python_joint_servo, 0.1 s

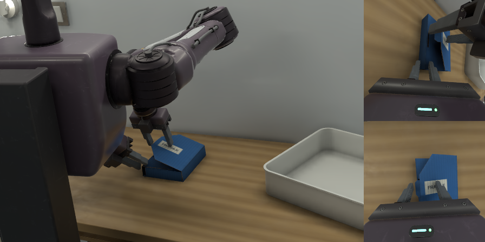R joints 98 19 -115 103 -71 -17 2, 490 -76 76, 33 -12 -94, -16 -99 7, 58. L joints 36 45 -80 119 -13 -39 -71, 411 -34 39, 49 -58 -66, -15 -79 59, 22. Torso joints 755. Base. Camera -987 -602 802, 88 27 -39, 25 -96 -9
right.servo_j([1.714, 0.323, -2.002, 1.794, -1.245, -0.300, 0.038])
right.gripper.move(0.058)
left.servo_j([0.633, 0.783, -1.391, 2.084, -0.221, -0.678, -1.231])
left.gripper.move(0.022)
torso.move(0.755)
base.move(0.000, 0.000, 0.000)

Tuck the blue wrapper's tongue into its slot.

right.servo_j([1.718, 0.257, -2.044, 1.747, -1.256, -0.277, 0.055])
right.gripper.move(0.036)
left.servo_j([0.632, 0.775, -1.397, 2.071, -0.226, -0.689, -1.233])
left.gripper.move(0.020)
torso.move(0.756)
